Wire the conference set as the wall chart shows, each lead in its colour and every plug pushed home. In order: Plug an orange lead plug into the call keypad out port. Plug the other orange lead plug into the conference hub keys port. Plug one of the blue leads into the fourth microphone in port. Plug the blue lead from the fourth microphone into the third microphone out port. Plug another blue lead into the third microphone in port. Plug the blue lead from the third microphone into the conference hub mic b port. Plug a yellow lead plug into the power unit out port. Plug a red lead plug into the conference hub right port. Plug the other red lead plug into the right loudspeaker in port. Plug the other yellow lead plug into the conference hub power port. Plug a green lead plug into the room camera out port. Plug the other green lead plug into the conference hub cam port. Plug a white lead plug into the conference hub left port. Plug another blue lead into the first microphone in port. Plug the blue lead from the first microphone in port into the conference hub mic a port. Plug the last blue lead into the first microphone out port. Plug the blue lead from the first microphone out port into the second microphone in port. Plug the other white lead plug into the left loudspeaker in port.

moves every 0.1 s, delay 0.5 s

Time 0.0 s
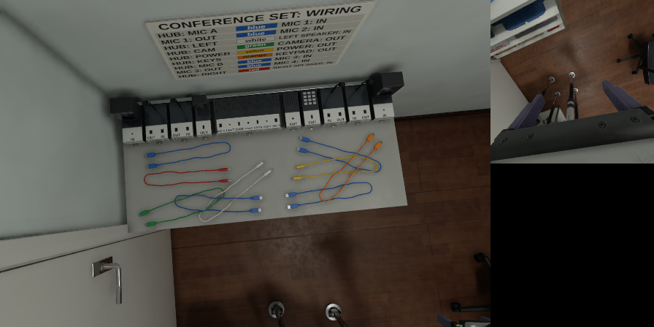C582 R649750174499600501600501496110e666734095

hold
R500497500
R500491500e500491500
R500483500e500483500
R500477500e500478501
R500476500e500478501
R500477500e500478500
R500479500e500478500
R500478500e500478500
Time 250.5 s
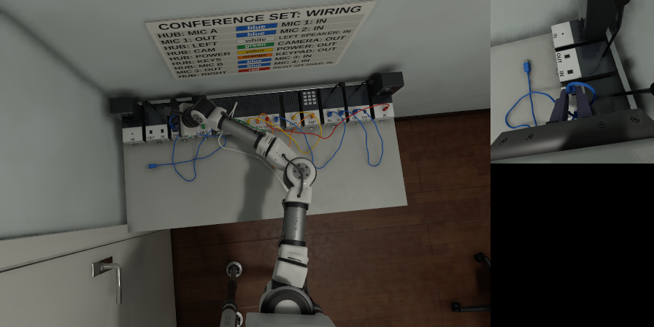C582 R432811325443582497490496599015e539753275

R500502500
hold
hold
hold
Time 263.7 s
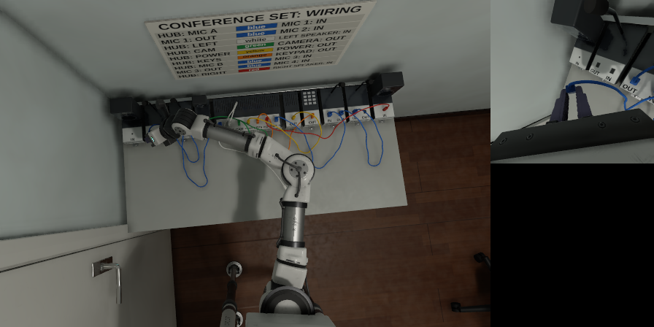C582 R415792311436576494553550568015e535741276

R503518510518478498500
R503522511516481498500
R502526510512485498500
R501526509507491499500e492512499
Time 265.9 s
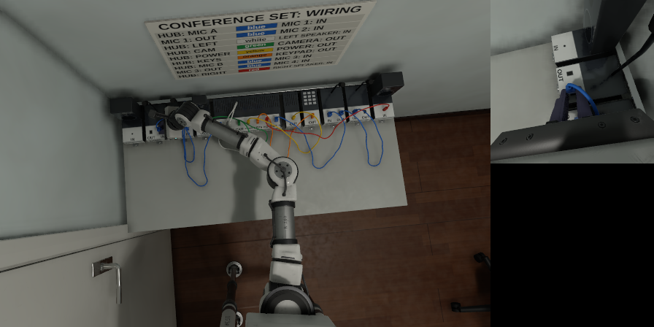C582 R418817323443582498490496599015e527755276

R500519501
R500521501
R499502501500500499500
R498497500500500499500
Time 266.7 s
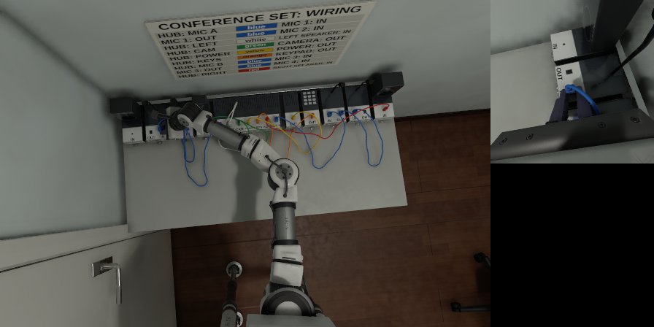C582 R419819324442581498490496599015e527758275

R503500499500500492500
R504499498501500487500
R503498499501501491500
hold
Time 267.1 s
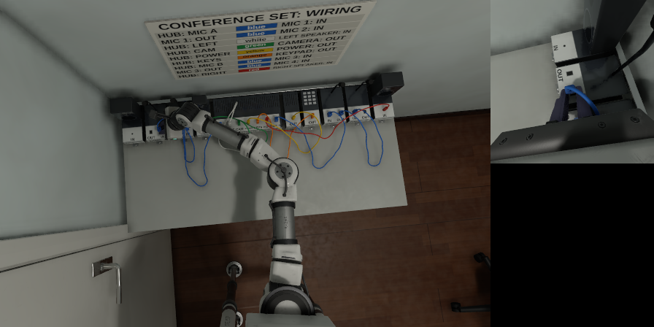C582 R418817324442582498490496599015e527757275

R501500500500500499500
hold
hold
hold
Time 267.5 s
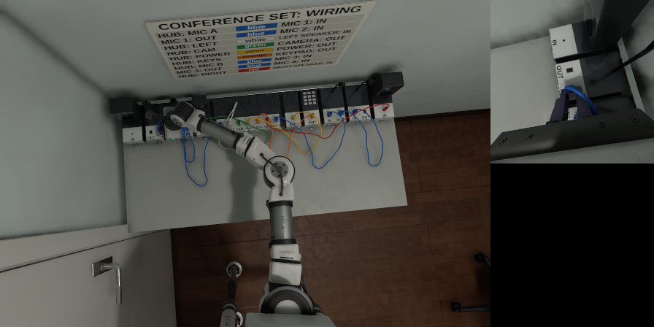C582 R419817323453588498490496599015e523752276

R500501501
R500501502500500501500
R500503502
R501505501
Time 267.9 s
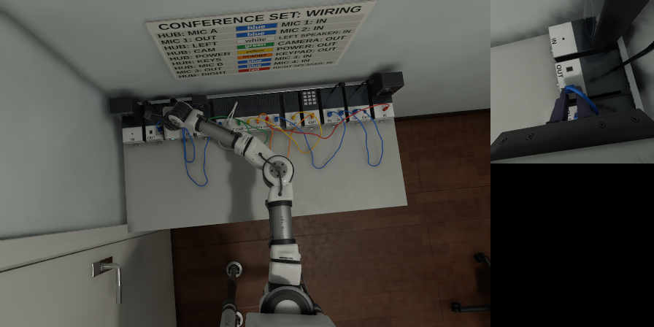C582 R419817323453588498490496599015e523752276

R500505500
R500505500e499500500
R500507500e498502500
R502509501e498502500
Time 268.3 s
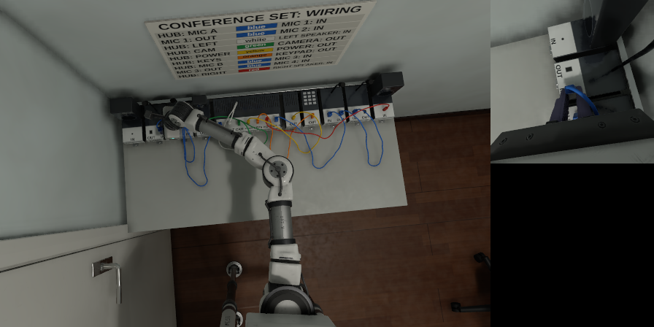C582 R419818324453588498490496599015e523753276

R502508501e498503500
R502508501e498502500
R502511501
R502513501
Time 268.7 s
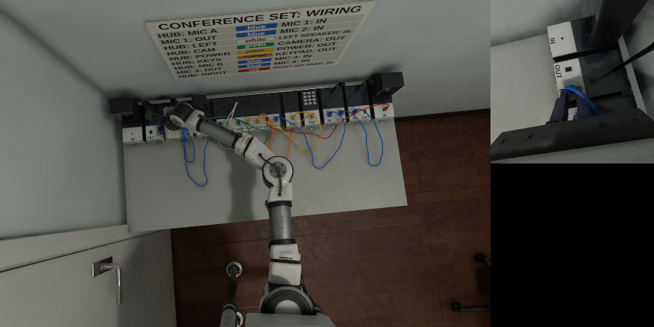C582 R419819324452588498490496599015e523754276

R502514501
R502516501499500498500
R502517501
R502520501
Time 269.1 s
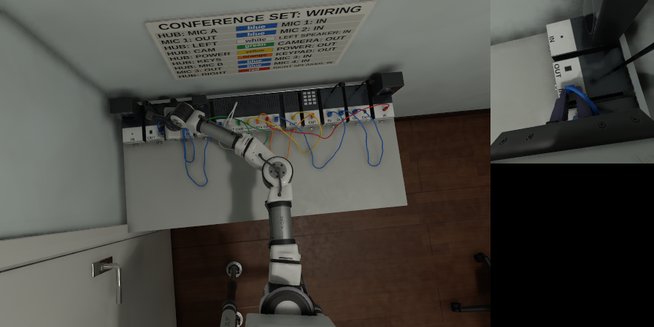C582 R419820324451587499490496599015e523754276

R499503501500500500500
R501503501500500499500
hold
R501503501501500499500
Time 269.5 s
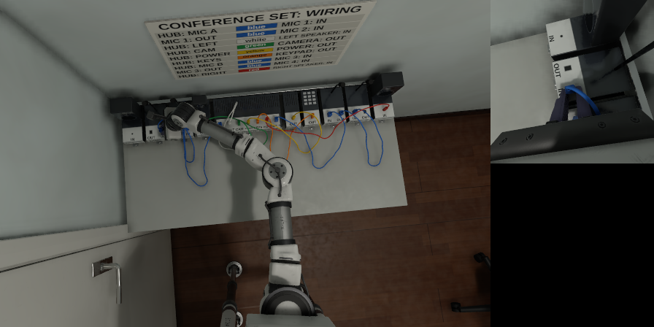C582 R419821324450587498490497599015e523755276

hold
hold
R500501500500500500500
hold
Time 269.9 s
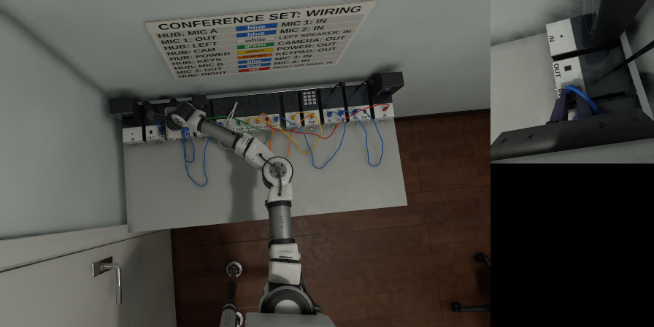C582 R419821324451587497490497599015e523756276

hold
hold
hold
R500500500
hold
hold
hold
R500500500500500500510
R500500500500500500507
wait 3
R500499500501500499500
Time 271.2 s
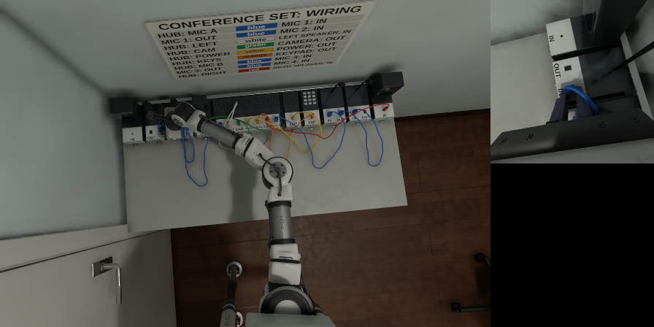C582 R419821324451587497490497599015e523755276

R499496500501500498500
R496492500
R495490500
R494489499
R495489499
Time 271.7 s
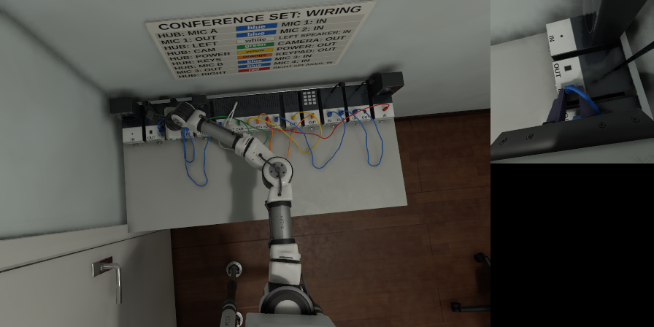C582 R419821324451587497490497599022e523755276

R496490500
R497493500
hold
R500499500
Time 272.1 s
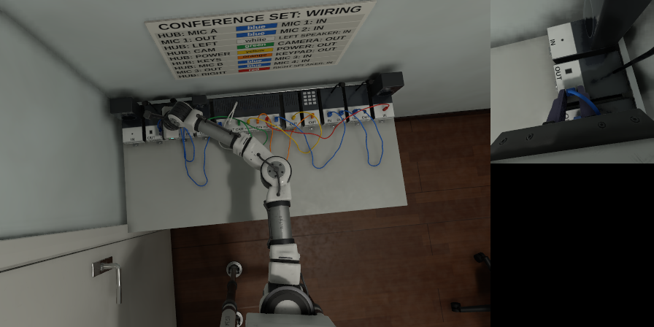C582 R418818324452588498490497599022e522753276

R500500500500500500478
hold
R500500500
hold
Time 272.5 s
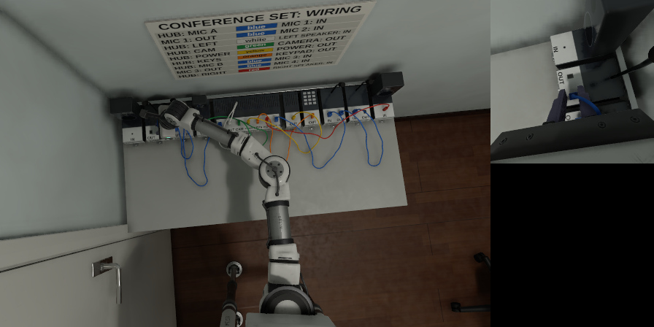C582 R416814323452588498490496599022e520752276

hold
hold
hold
R500501500
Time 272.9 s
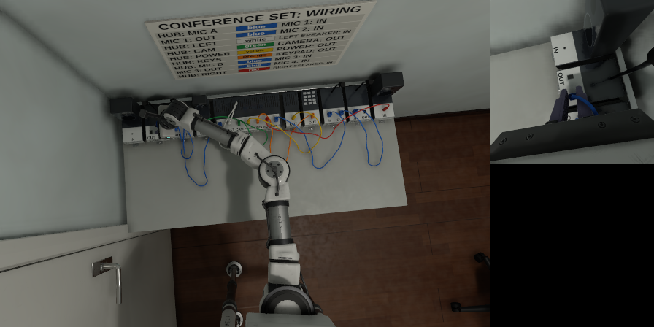C582 R416814323452588498490497599015e520752276

R500503500
R500504500
R500506500
R500507500
R500509500
R500509500
R500509500
R500511500
R500512500
R500514500
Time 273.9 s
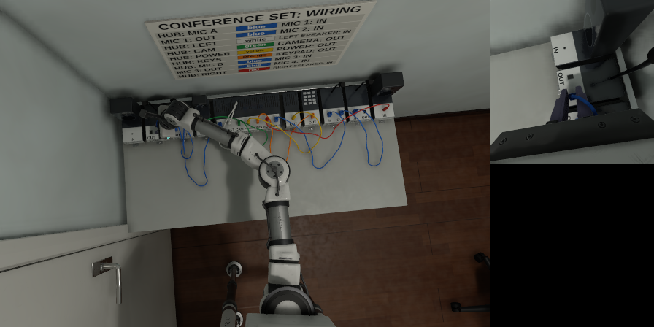C582 R416814323452588498490496599015e520752276

R500515500
R501515500
R501514500
R501516500
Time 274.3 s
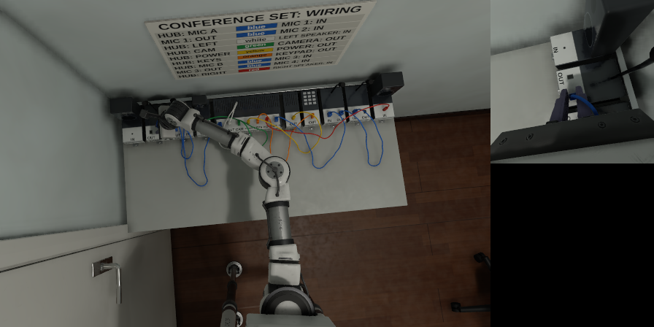C582 R416815323451587498490496599015e520753276

hold
R500516500
hold
hold
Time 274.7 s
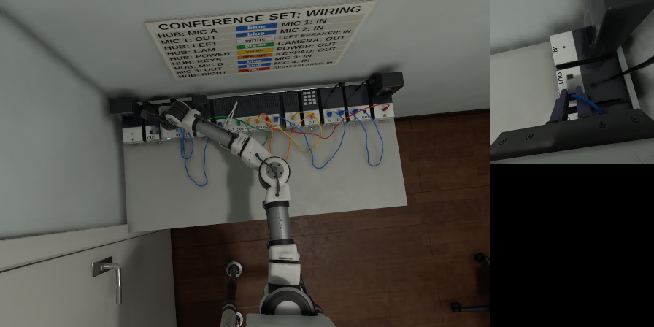C582 R416816323451587498490496599015e520754276

R499502501500500500500
hold
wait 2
R500500500500500500500
hold
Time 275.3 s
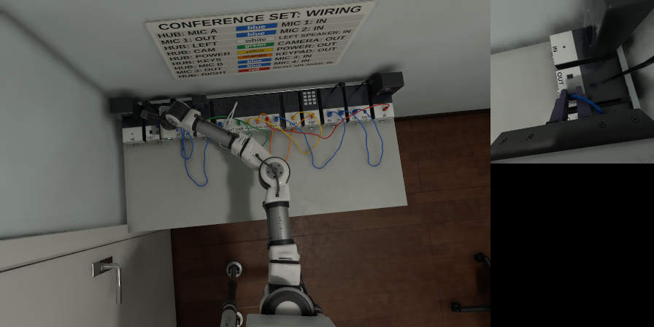C582 R416816323451587498490496599015e521754276

hold
hold
R500500500500500500513
hold
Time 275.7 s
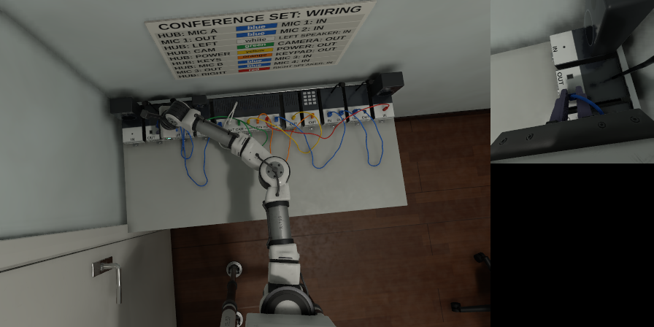C582 R416816324451587498490496599015e520754276

hold
hold
hold
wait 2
R502503500500500499500
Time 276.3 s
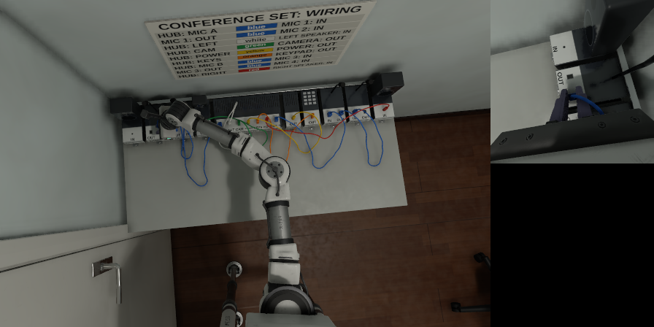C582 R416816324451587498490497599019e521754276

R504507500
R508500500500500499500
R511487500
R513477500
R514474498
R516473494497501498500e515481502
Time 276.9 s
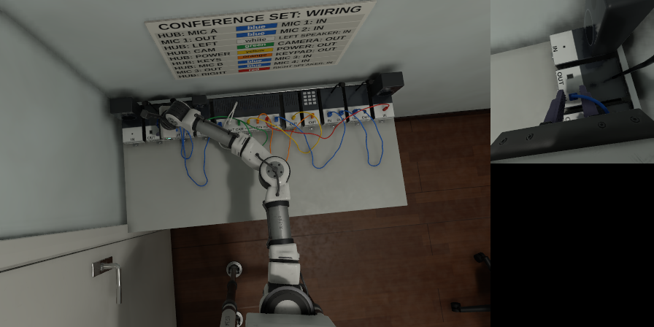C582 R416816323451587498490497599028e521754276

R518475490493503495500
R523480487488506490500
R530489484483509486500
R540496481481511483500
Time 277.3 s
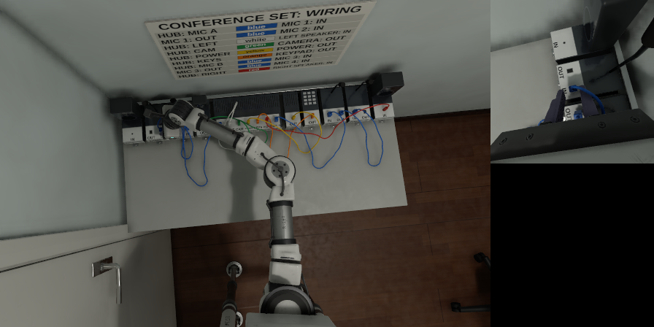C582 R420812323452588498490497599028e525752276

R550499479481512481500e512488500
R558501477483512480500
R562503476484511480500
R563506475485511480500
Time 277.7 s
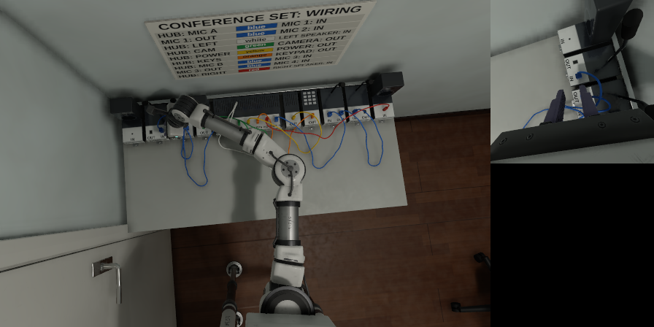C582 R428801320459591492495507600028e530744277

R563507475487510480500
R564508475489509480500e528486493
R564508476490509480500e527483492
R563510477490509479500e526492491
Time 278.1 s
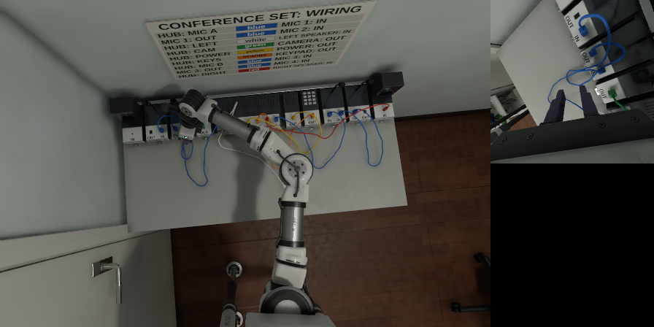C582 R449800311480594472518531593028e536740276

R562513477491509479500e523497492
R561515477492509477500e521493491
R560517476493508475500e511485494
R557520478494508474500e504487497
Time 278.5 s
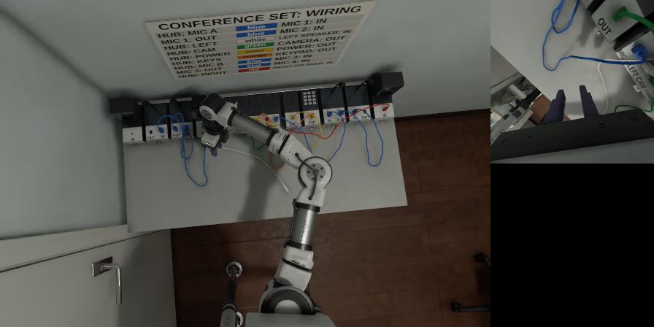C582 R476803300501590456542539582028e549737273

R551522481495508473500e498499501
R541524484496506475500
R530524487497504479500
R519519492498503486500
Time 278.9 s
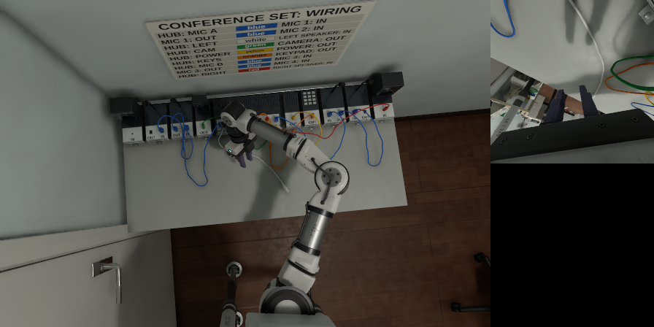C582 R506809288523578442566530568028e561732269

R509513496499501493500
R503507499
hold
hold
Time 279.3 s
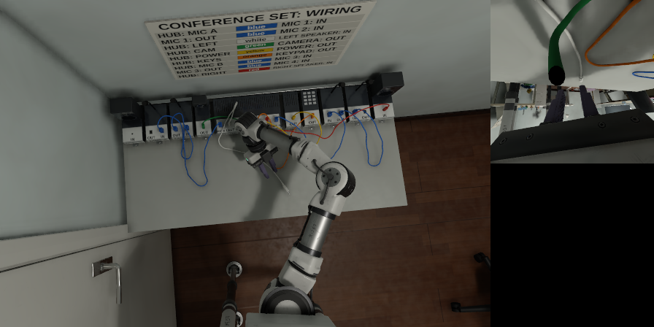C582 R524817281541563435579510560028e561732269

hold
hold
R504501495501501500500
R509501489501502500500
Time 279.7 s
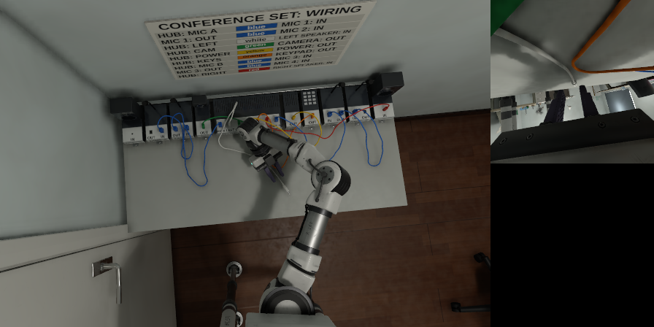C582 R530823278548556432581500558028e559737270

R514502484501502501500e517492492
R517504481502502501500
R515506483
R510508487500501500500
R505509492500501500500
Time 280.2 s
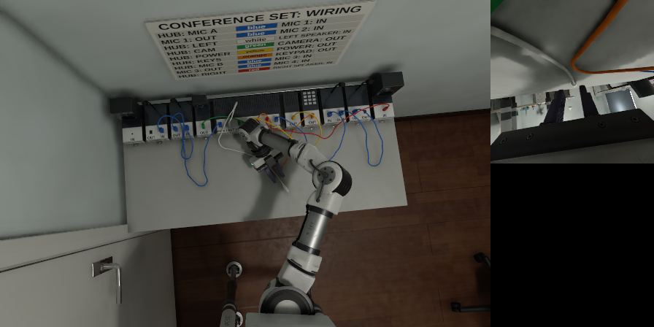C582 R531823276547557432582500557028e561736269

R502507497
hold
hold
R500500500500500500472
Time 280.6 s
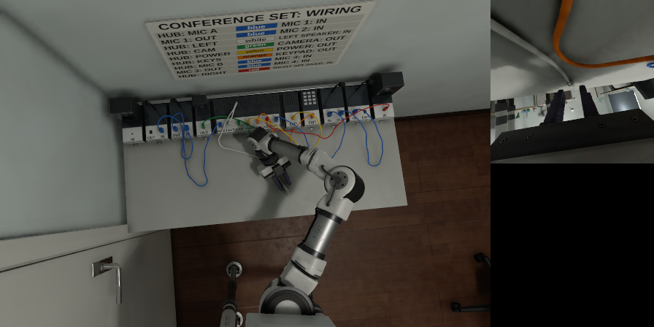C582 R537825270545558433583500556028e567734266

hold
hold
hold
hold
hold
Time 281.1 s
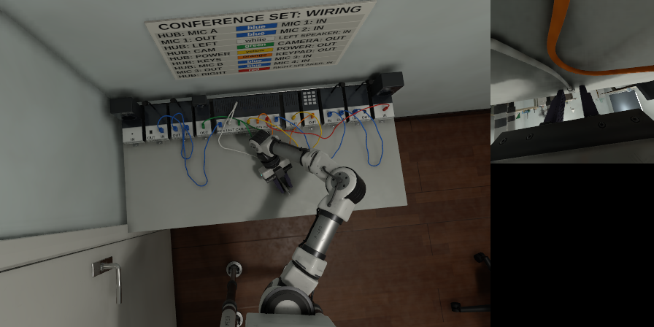C582 R538827268545558432584500555028e569736265

hold
hold
R500497500
R500491501
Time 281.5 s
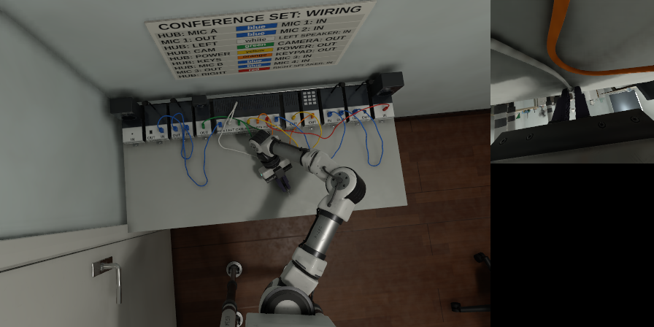C582 R538827268545558432584500555011e569736265

R498480502
R496470503e501478497
R492459505e497472498
R488450508500500500500e496470497
R484445509502500500500e494467496
R482444510504500500500e493464494
R479443511506500501500e491462492
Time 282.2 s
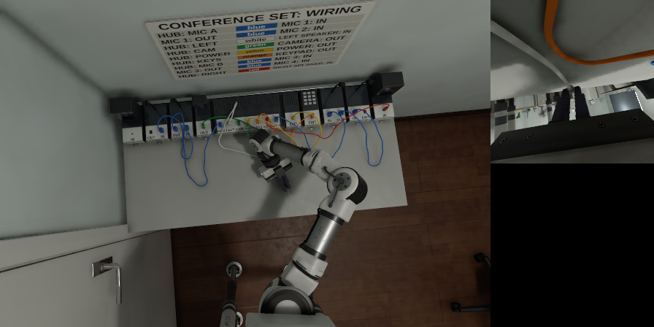C582 R537821269545558432584500555011e569730264

R477445511509501501500e491462490
R475446511511501501500e489463489
R473447512511501502500e489468490
R470449513512501502500e492481494
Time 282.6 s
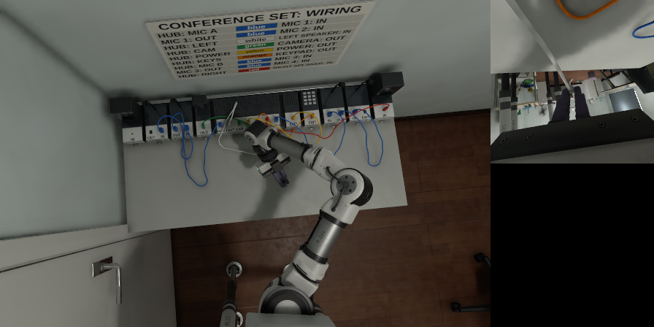C582 R532799272545560434584498555011e567715262

R468452514513501502500e490487497
R465454514513502503500e488492501
R461456515514502503500e482489502
R457460516515502503500e475488503
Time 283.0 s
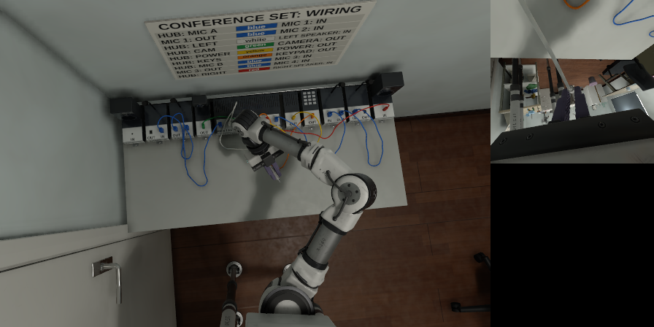C582 R522775278543570443584492553011e563700258

R453464516515502504500e471490505
R449469517516502505500e470496508
R446474518517503505500e466496508
R444481518518503506500e464499508
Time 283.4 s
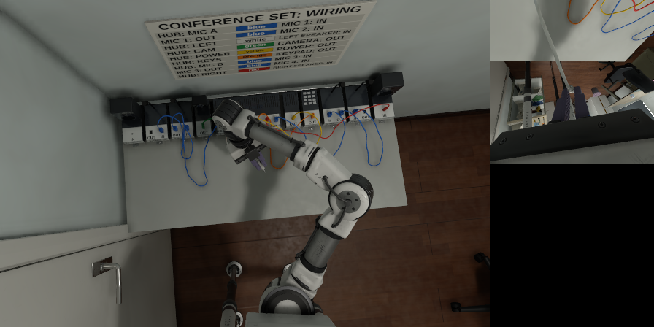C582 R509757283539580456585486550011e559696257

R441488519518503506500e463505509
R440498519518503507500
R439505519518503508500
R440513519518503508500e465514509
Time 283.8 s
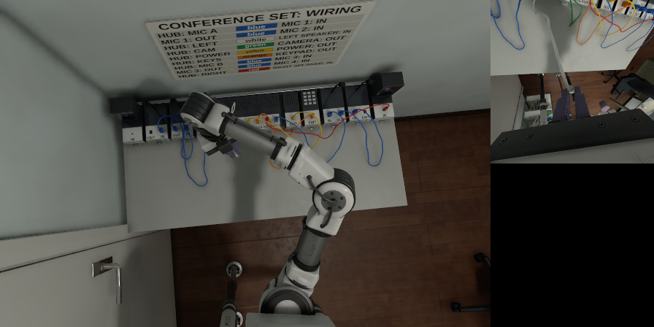C582 R489740291534591474588480543010e547692260

R441520518517504508500
R443528517517504509500
R446533516516503509500e472521507
R450537515515502509500e474528509
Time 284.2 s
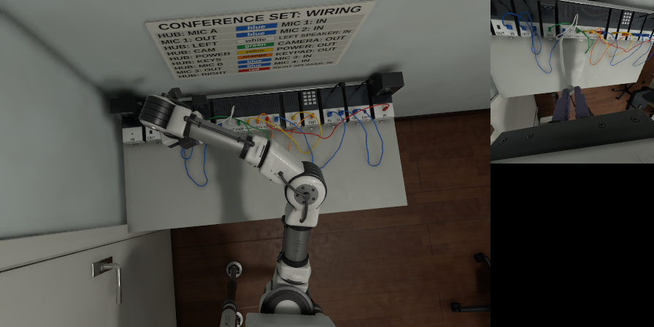C582 R460735300524597500592478532010e527693264

R454542514514502508500e476527507
R457546513514502508500e478526505
R460548512513502509500e479525504
R463551511512502509500e480524502
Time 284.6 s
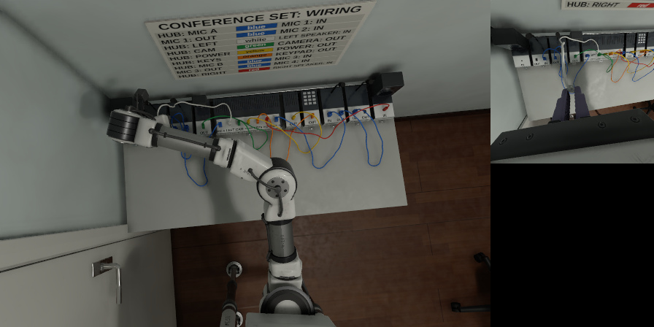C582 R435744307513596523596482521010e512701268

R466553511511502508500
R469555510510501506500
R471556508507501505500
R474556507504500503500e475532495
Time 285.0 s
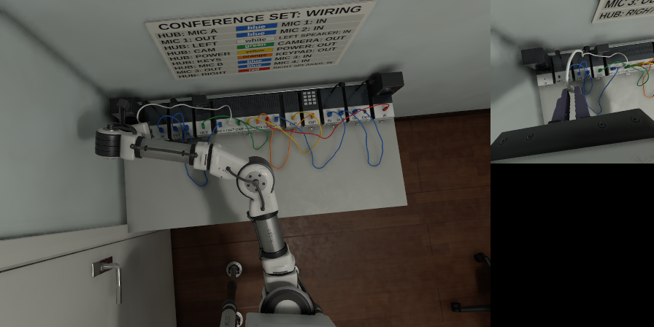C582 R415762313503591542598489515011e502713270

R478554507502500502500e475532493
R482548506e478530492
R487541504e483525492
R491530502
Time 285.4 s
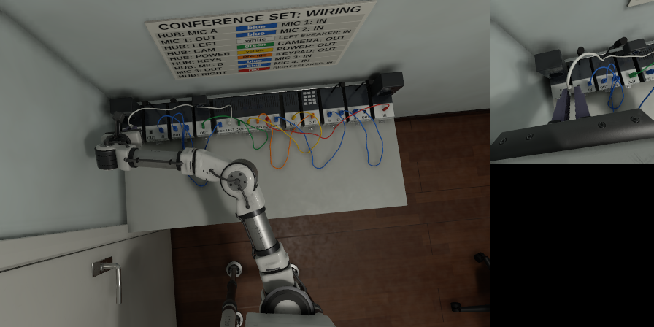C582 R401784317496583555599498511011e491726270

R494522501
R496514501
R498508501
R500504501
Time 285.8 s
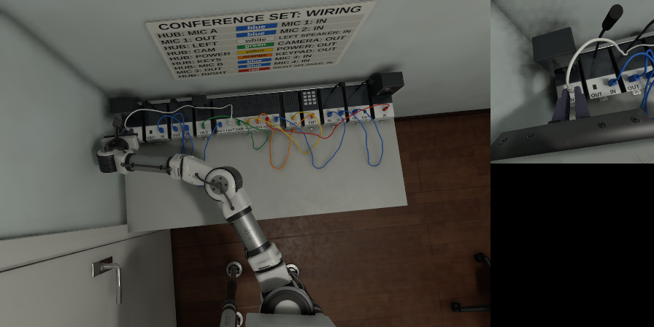C582 R392805320494582557599500510011e481738266

hold
hold
hold
hold
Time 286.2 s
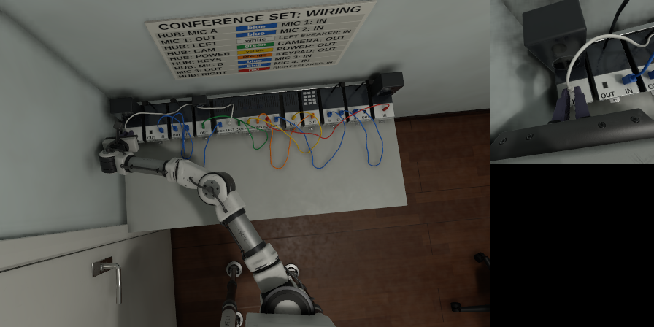C582 R389813320494582557599500511011e478742265

R500501500
R500503500
R500505500500500499500
R500506500
R500506500
R500505501
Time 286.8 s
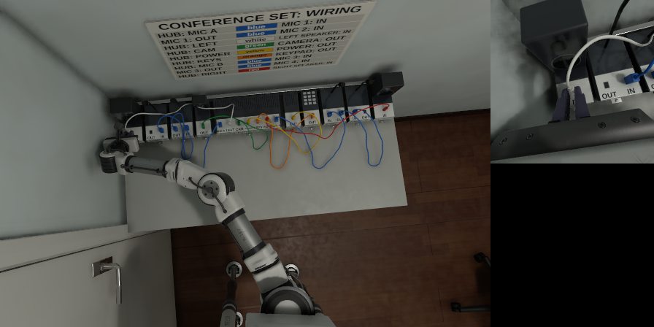C582 R389814320494582557599500511011e478743264

R500506501
R500508501
R500509501
R500509501
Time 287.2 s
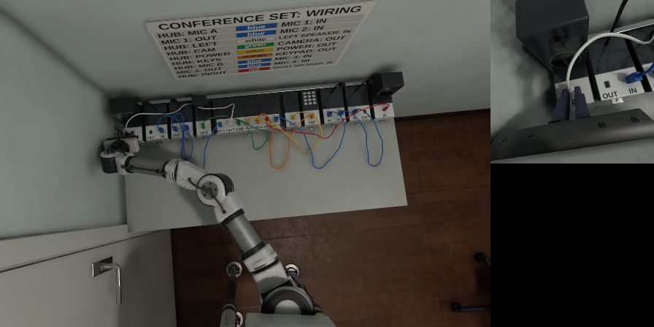C582 R389816320495582557599499511011e477745264

R500510500
R500512500
R500514500
R500516500
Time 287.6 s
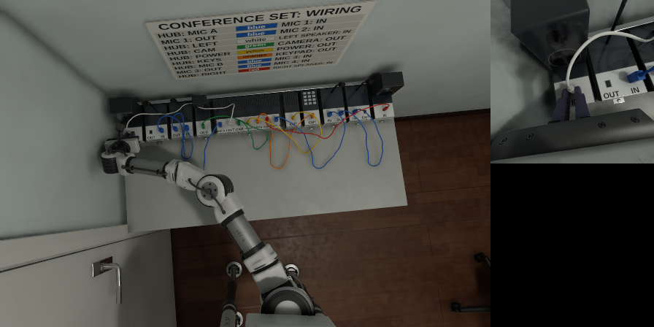C582 R389818320495582558599499510011e477746264

R500517501
R500516500
R500518500
R500520500
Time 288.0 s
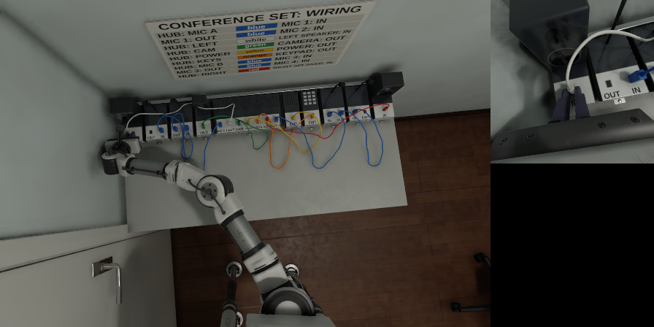C582 R389819320495581559599499510011e477746263

R500502501499500500500
hold
hold
hold
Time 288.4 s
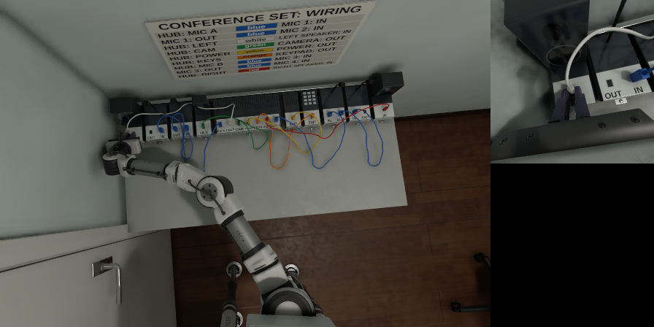C582 R389820320495580559599499510011e476748263

hold
hold
R500501500499500500513
hold
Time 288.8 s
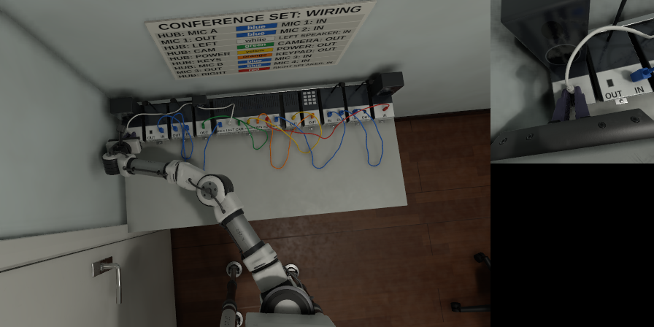C582 R389820320495581559599499510010e477748263

R500501500499500500500
hold
hold
hold
R500500499
